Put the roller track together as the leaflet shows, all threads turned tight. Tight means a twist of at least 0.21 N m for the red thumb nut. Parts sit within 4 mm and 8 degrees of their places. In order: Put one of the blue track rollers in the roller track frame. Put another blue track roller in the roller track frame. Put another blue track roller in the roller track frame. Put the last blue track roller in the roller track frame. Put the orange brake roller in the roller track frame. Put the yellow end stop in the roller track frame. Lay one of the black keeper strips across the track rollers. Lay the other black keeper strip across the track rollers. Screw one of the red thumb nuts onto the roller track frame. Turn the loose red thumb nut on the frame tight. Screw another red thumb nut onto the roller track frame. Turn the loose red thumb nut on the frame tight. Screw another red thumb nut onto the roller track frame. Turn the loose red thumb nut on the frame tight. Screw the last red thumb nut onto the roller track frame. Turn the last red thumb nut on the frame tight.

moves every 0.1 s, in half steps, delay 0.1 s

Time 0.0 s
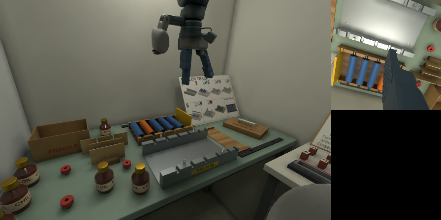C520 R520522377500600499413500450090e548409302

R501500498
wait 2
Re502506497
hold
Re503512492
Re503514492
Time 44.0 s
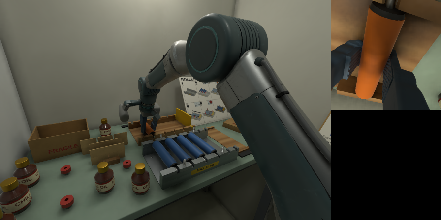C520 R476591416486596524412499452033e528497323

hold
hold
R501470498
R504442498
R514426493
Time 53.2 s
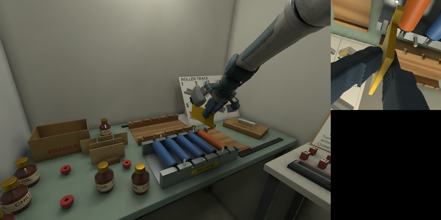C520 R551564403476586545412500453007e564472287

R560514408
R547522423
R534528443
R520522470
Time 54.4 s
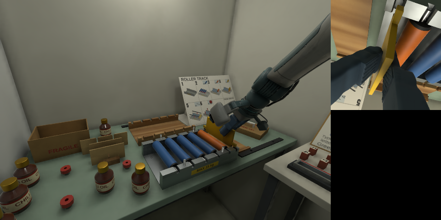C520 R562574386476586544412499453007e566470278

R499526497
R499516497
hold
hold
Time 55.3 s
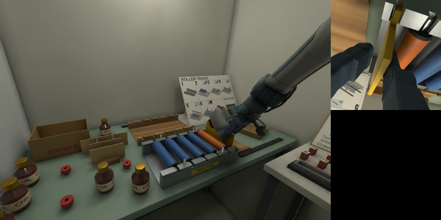C520 R561577386476586545412499453021e566470279

hold
hold
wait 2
R500470500
R501436498
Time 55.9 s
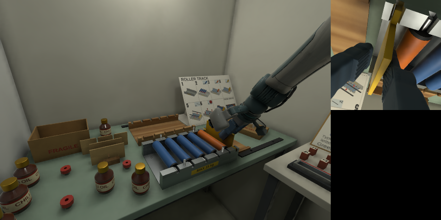C520 R561575386476586545412499453021e566470278

R504418498499504502500
R510418499497510501505
R526422505496524502500
R543434511496542507500
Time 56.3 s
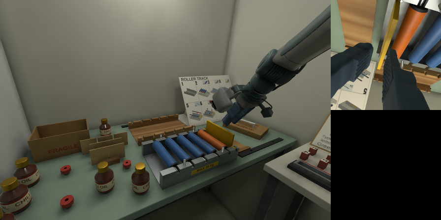C520 R564557387479587545408498462023e564469270

R567480517493564510500
R587530520492580512500
R593556522495588516500
R593560522496590517500
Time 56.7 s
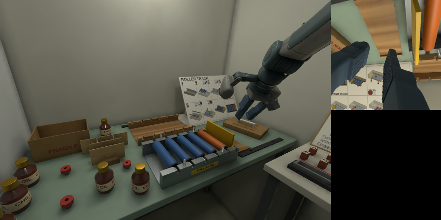C520 R581559391497588547402488517026e566469274

R591560521499588516500
R591562521502586516500
R586566518504582512500
R574570514505572510500
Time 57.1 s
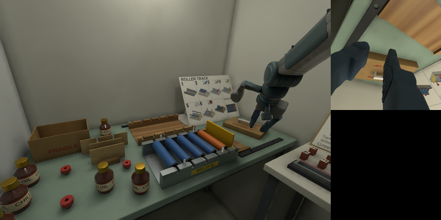C520 R601572396516589542434477572026e570472287

R548570510506548506500
R524564504503524502500
R507542500502510501500
hold
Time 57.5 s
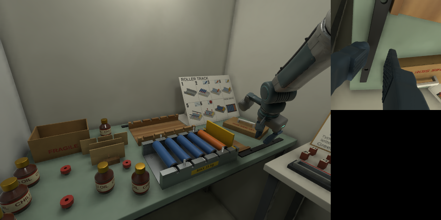C520 R608584398522589540454474585026e573475295

hold
hold
hold
hold
R502518497
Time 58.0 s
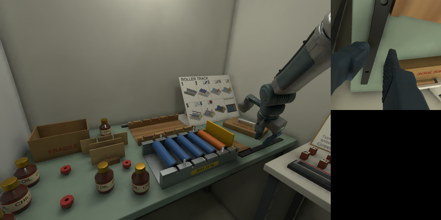C520 R608584397523589540454474585026e573475295

R503534495
R502538497
R501530498
R501524498
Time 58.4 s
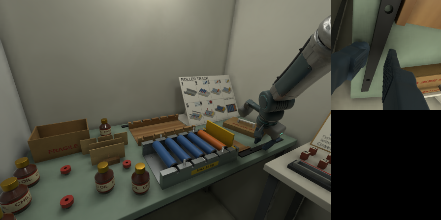C520 R609591397523589540454474585026e574477299

R499518497
R499510497
hold
R498508499500500500500
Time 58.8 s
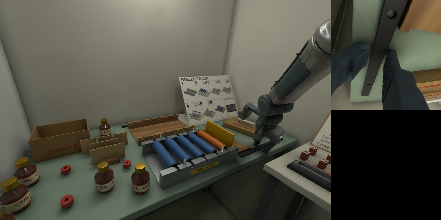C520 R609593397523589540454474585025e574477300

hold
hold
R499508497500500500495
R499510497502500501487
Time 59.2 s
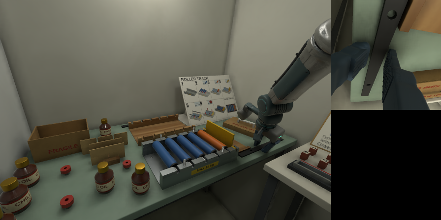C520 R609593397523589539454475585024e574477300

R499510497502500501500
hold
hold
hold
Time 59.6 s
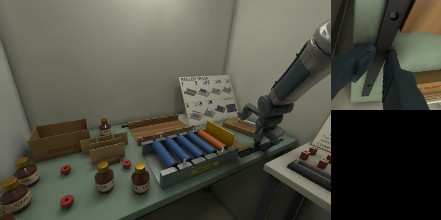C520 R609593397523589540454474585017e574477300

hold
R498476499
R497442498
R491418499
R485416497
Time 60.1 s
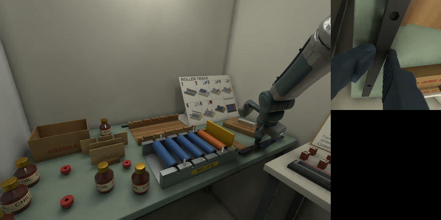C520 R608585397523589540454474585017e572475294

R473416497
R462418497
R441426495
R421436497
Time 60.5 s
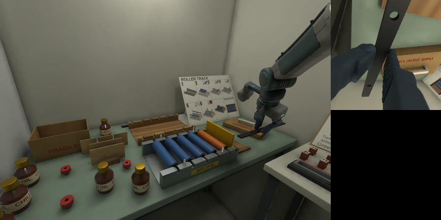C520 R601567397523589540454474585017e568471285

R407454497
R398470496
R393480495
R393484495
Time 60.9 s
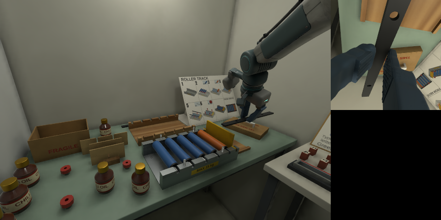C520 R581558396524589540454474585017e563470281

R393486495
R393484495
R393484495
R393486495
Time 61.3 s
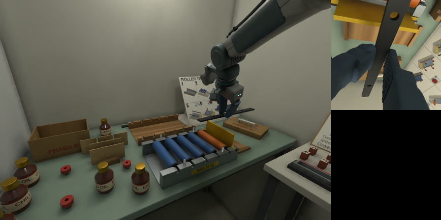C520 R557554395524589540454474585017e558470281

R393486495
R393486495
R395488497
R395498497
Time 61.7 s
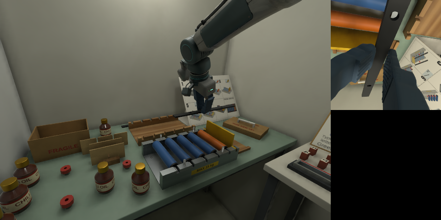C520 R534550395524589540454474585017e552472285

R402522496
R417546496
R440566497
R462578497
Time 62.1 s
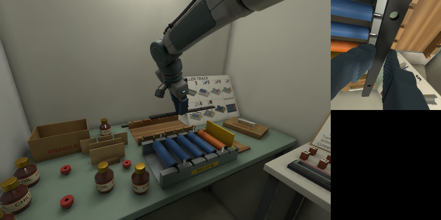C520 R514556394524589540454475585017e544475291

R479580499
R491572499
R499544497
R501514498
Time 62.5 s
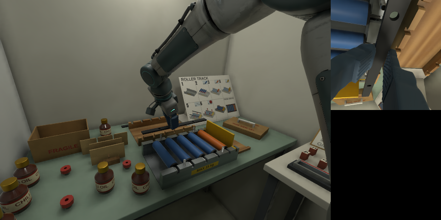C520 R510572394524589540454474585017e541477296

hold
hold
hold
hold
R508508495505500503500
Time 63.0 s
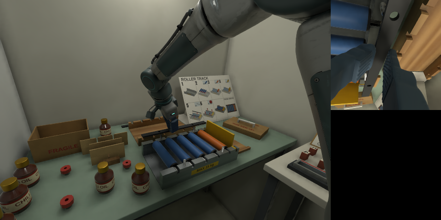C520 R510573394523589540454474585017e541477296

R513514491507500507500
R510516492506500506500
R505520496
R501522498
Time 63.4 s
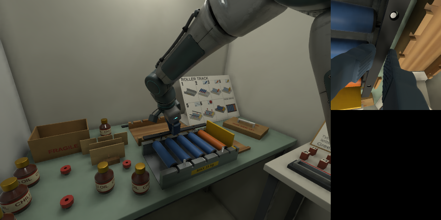C520 R512576393520588543455470584017e542476294

R499520497
R499520497
R501518498
R501512498
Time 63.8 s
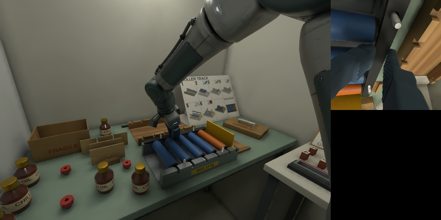C520 R511579393520588543455470584017e541477295

hold
hold
R500508500500500500510
R500504500500500500508
hold
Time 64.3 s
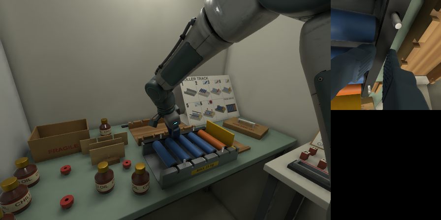C520 R511580393520588543455470584023e541477296

R501500498
hold
hold
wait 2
R501484498
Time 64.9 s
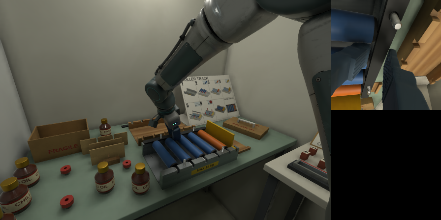C520 R511580394520588543455470584025e541477296

R501468498
R501464498
R501472498
R501484498
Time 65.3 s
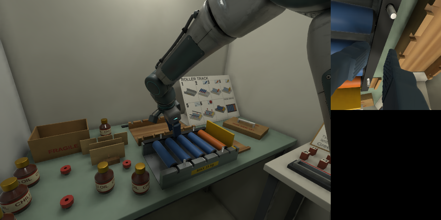C520 R511574394520588543455470584025e543476293

hold
hold
hold
B504501500
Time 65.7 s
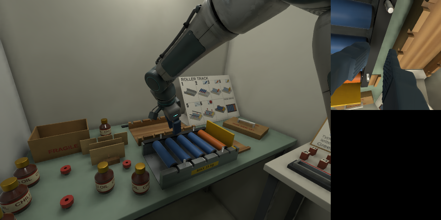C520 R511572393520588543455470584025e543476293

B516503500
B529505500
B535507500
R500502500 B529506500
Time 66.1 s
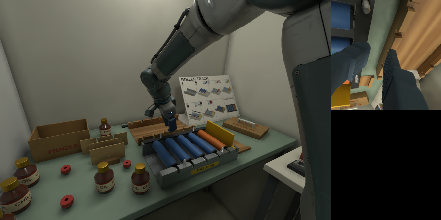C520 R505572402520588543455470584025e536476301

B515503500
hold
hold
hold
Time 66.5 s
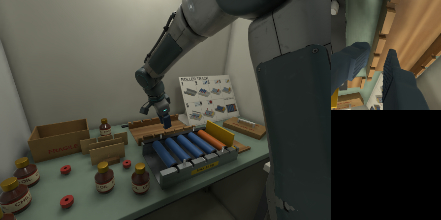C520 R502572404520588543455470584025e534476304

hold
hold
hold
R491484513494472498482
R482470529487442499500
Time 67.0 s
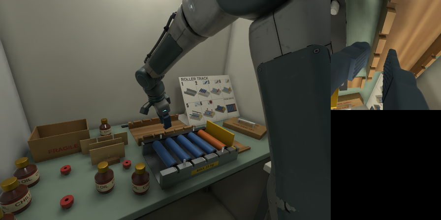C520 R502572405519588543452471583025e534476304

R478478541482426495500
R476494544481416493500
R472506546482408488500
R474508548484404485500
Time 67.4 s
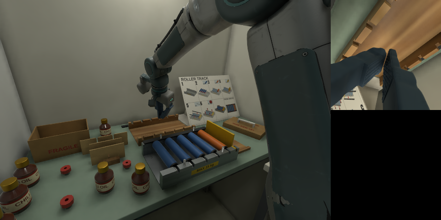C520 R496568414500594535413483546003e535479312

R473512549484402480500
R474512552488400478500
R474512555492398476500
R474512555497398475500
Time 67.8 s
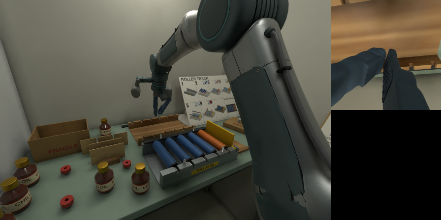C520 R490570426493597521403499474003e530489329

R474512555503398473500
R474512555507398474500
R473512556514398475500
R474512559519398479500
